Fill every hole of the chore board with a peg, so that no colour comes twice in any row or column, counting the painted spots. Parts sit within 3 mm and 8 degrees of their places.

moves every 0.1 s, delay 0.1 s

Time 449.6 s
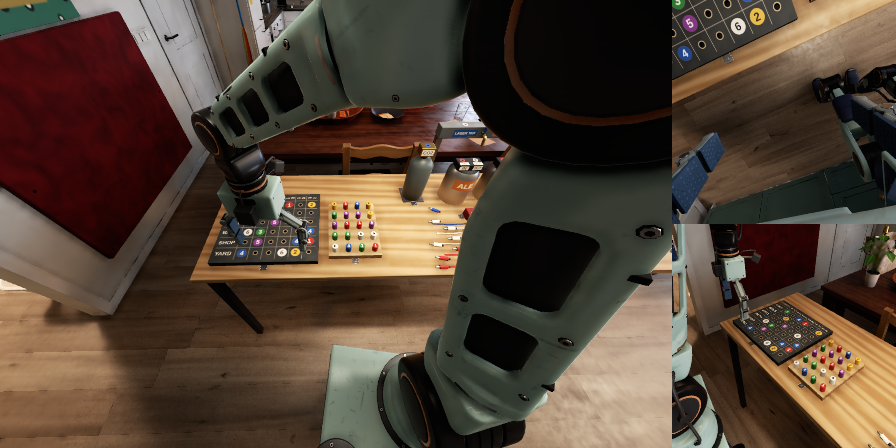C549 R465606327500600500599500489138e530500280

hold
B500501500
B501504500
B501509500
B501514500
B502518500
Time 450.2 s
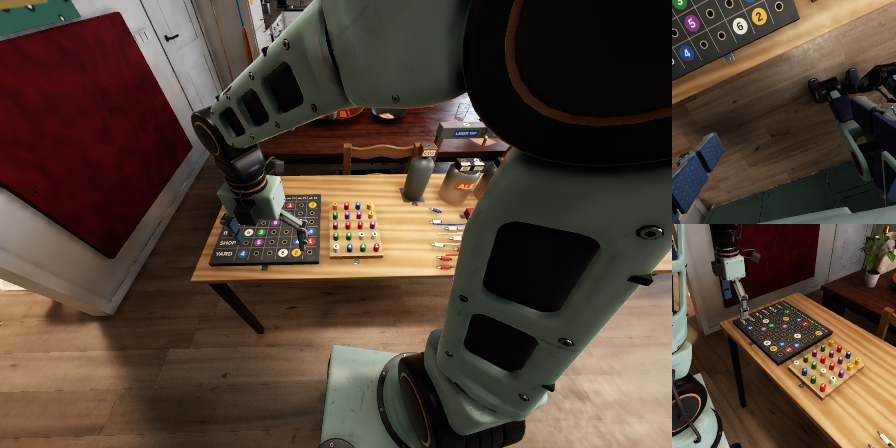C549 R465606327500600500599500489138e530500280

B503522500
B503525500
B503528500
B504532500
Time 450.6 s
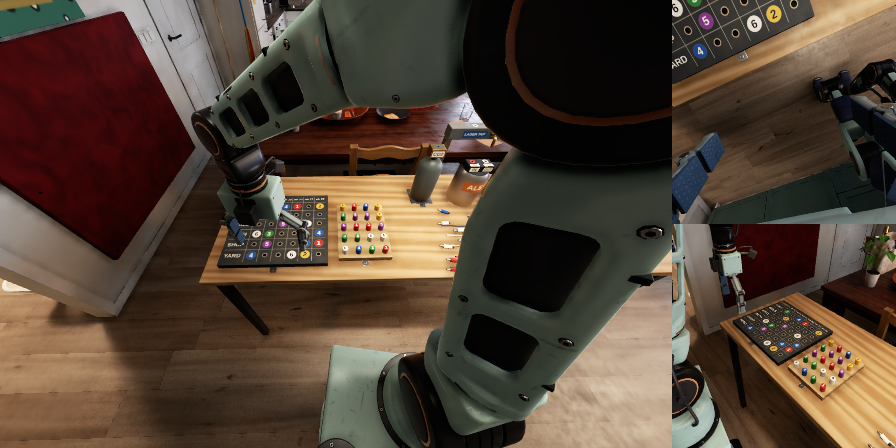C549 R465606327500600500599500489138e528500280

B504534500
B504535500
B504536500
B504538499
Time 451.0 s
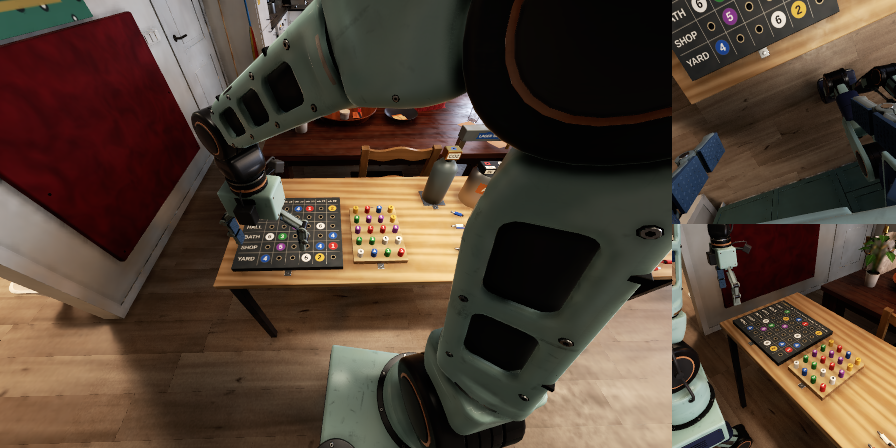C549 R465606327500600500599500489138e528500281

B504538499
B504536500
B505536500
B504534500
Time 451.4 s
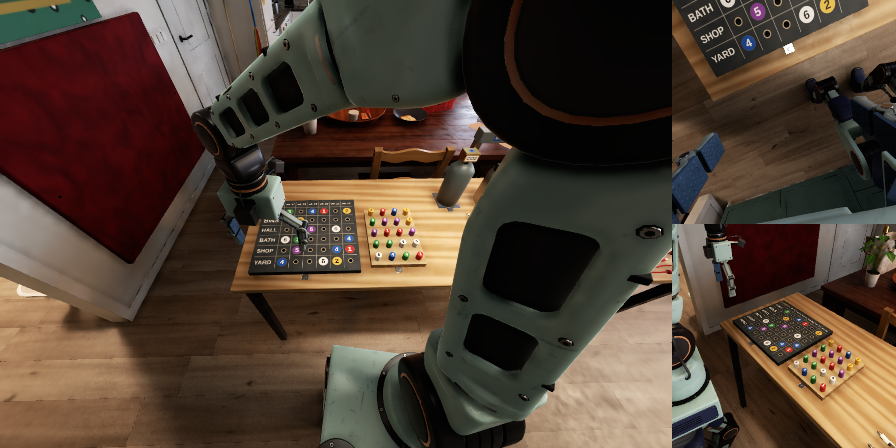C549 R465606327500600500599500489138e528500281

B504532500
B503530500
B503527500
B503523500
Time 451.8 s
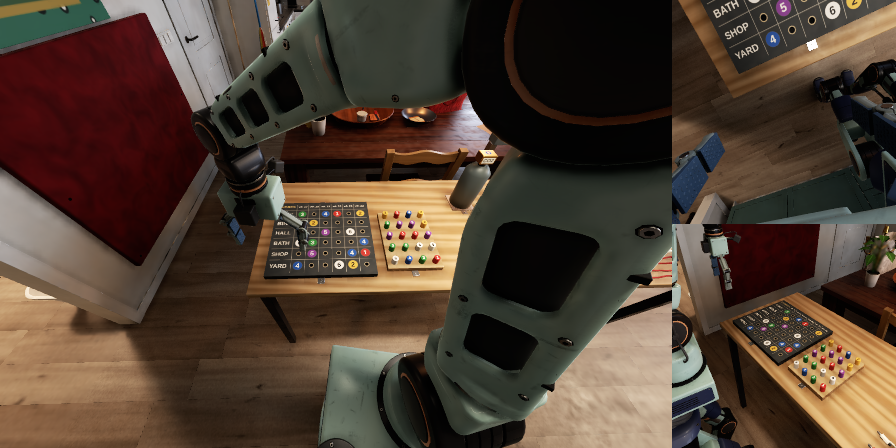C549 R465606327500600500599500489138e529500280

B503520500
B502516500
B501511500
B500507500
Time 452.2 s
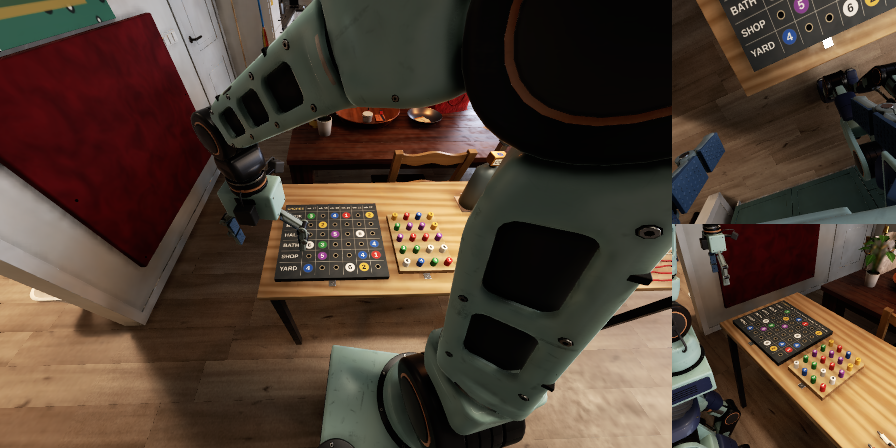C549 R465606327500600500599500489138e530500280

hold
hold
hold
hold
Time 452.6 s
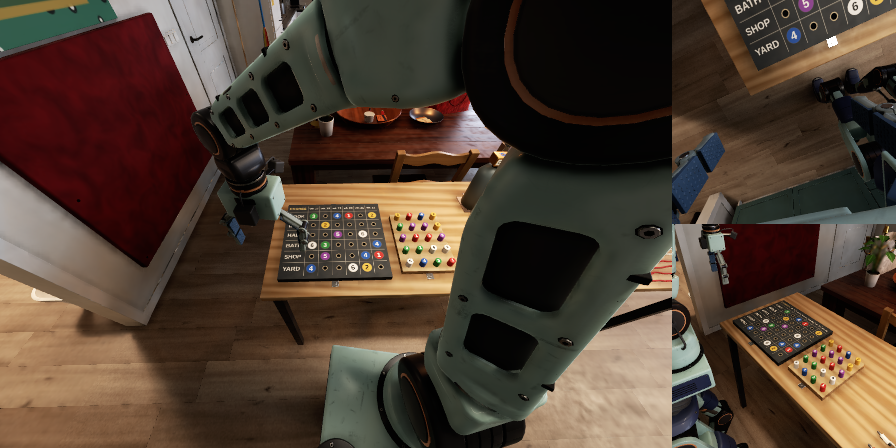C549 R465606327500600500599500489138e530500280

hold
R504501502500500500460
R510502504500499500460
R520504507500499500460
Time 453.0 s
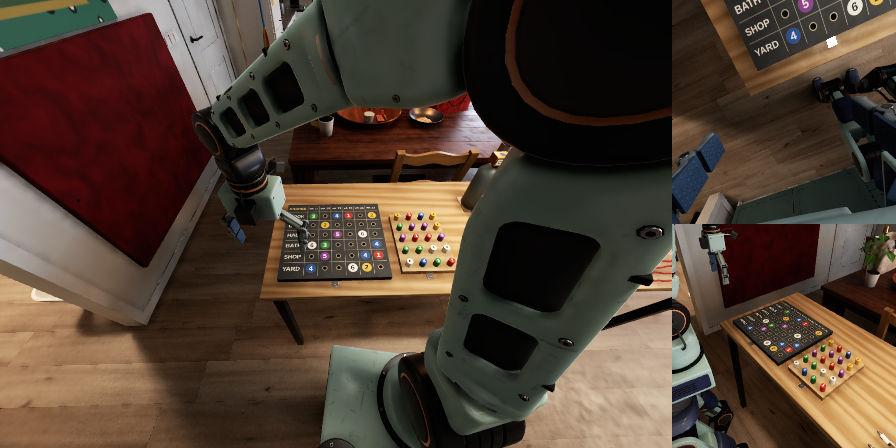C549 R466606327500600500599500489138e530500280

R529506510500498500460
R539509514500498500460
R546511517500498500460
R550512519500498500460
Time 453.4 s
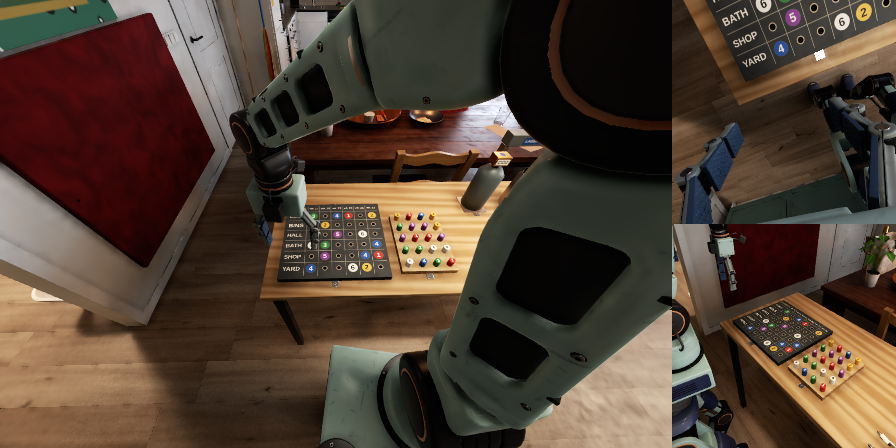C549 R480610333500600500600500492086e534499276

R551513519500499500460
R552514519500498499472
R551514518
R550515518500498499500
